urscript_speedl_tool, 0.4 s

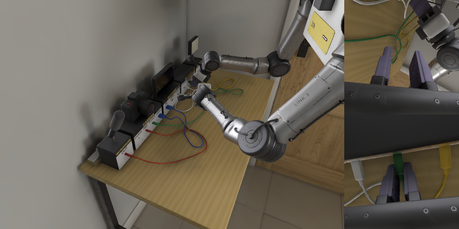R 105 670 1113, -45 86 23, 46 0 89, 11. L 132 608 919, 11 48 87, 6 -88 48, 30. Base. Camera 1493, -1 62 78, 100 2 0

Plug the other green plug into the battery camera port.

speedl(in_tool([0.000, 0.002, 0.000, -0.01, 0.00, 0.00]), a=5) # right
rq_move(174) # right
speedl(in_tool([0.000, 0.000, 0.000, 0.00, 0.00, 0.00]), a=5) # left
rq_move(172) # left
set_base([0.000, 0.000, 0.000])
